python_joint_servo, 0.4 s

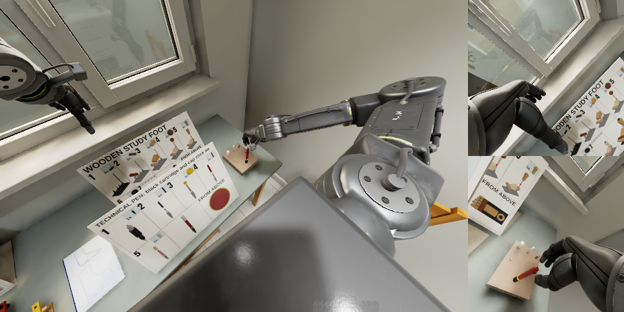R joints 92 86 -126 126 29 -44 73, 413 -349 171, -1 0 -100, 100 -7 -1, 22, tips 12 22 105, 20 56 105, 5 57 106, -8 34 56, -18 33 50. L joints 123 29 -112 100 82 -67 74, 563 75 442, 0 0 -100, -100 0 0, 81, tips 13 10 103, 18 -89 104, 3 -90 105, -11 -90 102, -24 -88 86. Torso joints 787. Base. Head -36 55. Camera 111 -44 706, 46 -33 -82, -59 -81 0
right.servo_j([1.600, 1.499, -2.194, 2.193, 0.502, -0.772, 1.280])
right.gripper.move(0.022)
right.move_thumb(0.012, 0.022, 0.105)
right.move_index(0.020, 0.056, 0.105)
right.move_middle(0.005, 0.057, 0.106)
right.move_ring(-0.008, 0.034, 0.056)
right.move_little(-0.018, 0.033, 0.050)
left.servo_j([2.148, 0.510, -1.955, 1.753, 1.426, -1.173, 1.285])
left.gripper.move(0.081)
left.move_thumb(0.013, 0.010, 0.103)
left.move_index(0.018, -0.089, 0.104)
left.move_middle(0.003, -0.090, 0.105)
left.move_ring(-0.011, -0.090, 0.102)
left.move_little(-0.024, -0.088, 0.086)
torso.move(0.787)
base.move(0.000, 0.000, 0.000)
head.move(-0.630, 0.965)

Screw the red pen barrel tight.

right.servo_j([1.601, 1.508, -2.203, 2.040, 0.956, -0.424, 0.461])
right.move_thumb(0.013, 0.022, 0.105)
right.move_ring(-0.008, 0.034, 0.055)
